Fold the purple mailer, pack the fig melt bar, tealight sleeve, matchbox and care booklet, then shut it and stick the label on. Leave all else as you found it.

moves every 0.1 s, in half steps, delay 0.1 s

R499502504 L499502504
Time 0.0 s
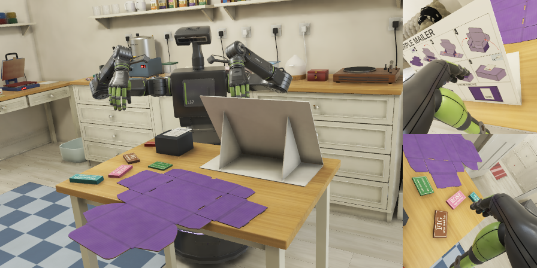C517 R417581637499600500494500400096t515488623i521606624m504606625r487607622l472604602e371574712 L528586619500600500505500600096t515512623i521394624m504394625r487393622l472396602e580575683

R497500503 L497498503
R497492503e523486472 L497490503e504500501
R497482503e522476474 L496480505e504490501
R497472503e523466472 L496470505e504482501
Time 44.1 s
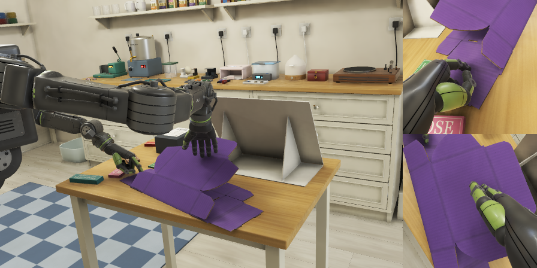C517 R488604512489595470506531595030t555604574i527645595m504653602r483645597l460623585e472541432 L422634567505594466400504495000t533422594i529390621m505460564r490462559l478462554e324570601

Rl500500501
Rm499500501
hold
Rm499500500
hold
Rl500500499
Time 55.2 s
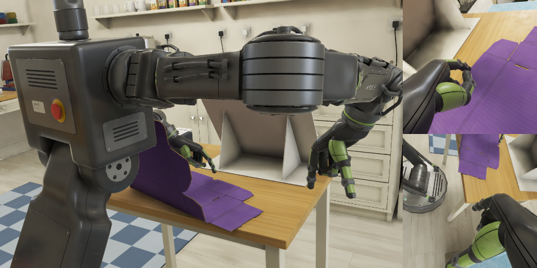C517 R556585421493595470459525588071t520489623i515606624m506543577r490540570l479539562e521519364 L485625545507594466402500482000t533422594i529390621m505460564r490462559l478462554e383566568

Rr500500499l500500499
hold
hold
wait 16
R487508528501506498500t500502501i500498501 L487494503503506497500
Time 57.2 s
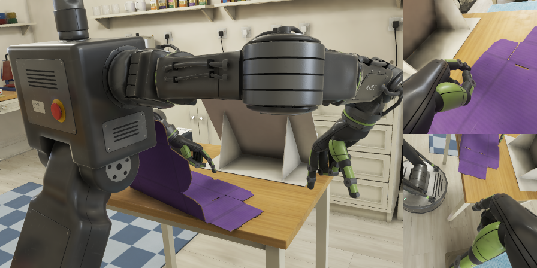C517 R556585421493595470459525588072t515488623i515606624m506544575r490540567l479539560e521519364 L485625545507594466402500482000t533422594i529390621m505460564r490462559l478462554e383566568

R474518559503514497500t500504501i500496501 L474488507505512494500
R466526578503518497500t500504501i500492502m500500499r500500499l500500499 L463484510508516491500
R462528588504520495500t500505501i500496501 L458484512511518491500
R460530594504520495500t500507502i500493502 L454482511512520489500
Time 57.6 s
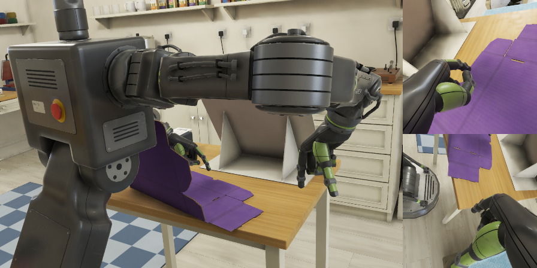C517 R551590434492596472469524592065t515491624i515600625m506544574r490540566l479539559e524520366 L479622547508595470401506491000t533422594i529390621m505460564r490462559l478462554e378564569

R461530593504520495500t500504500i500498500 L455480510510522488500
R462530591504522495500m500500501l500500501 L458480506510522488500
R461530593505522497500t499500499i499499499 L458482504512522489500
R461530593505522497500i499500500 L460484501512522489500
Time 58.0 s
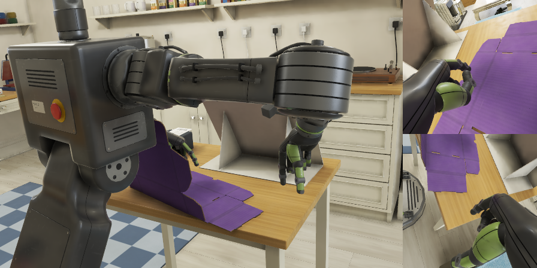C517 R543598455492597475484523596058t516497625i516596626m506544574r490540566l479539560e533524373 L470619549513596477401515508000t533422594i529390621m505460564r490462559l478462554e369557569

R461530593505522494500t500509501i500490501m500500498r500501499l500500499 L464486499512522489500
R462530591504520495500t500505500i500496500m500500499r500501500l501500500 L467490496512520489500
R462530591504520495500r500500501 L470494493512520489500
R462530591504522495500t500501499i500500498m500500501e539542585 L475498489513522488500
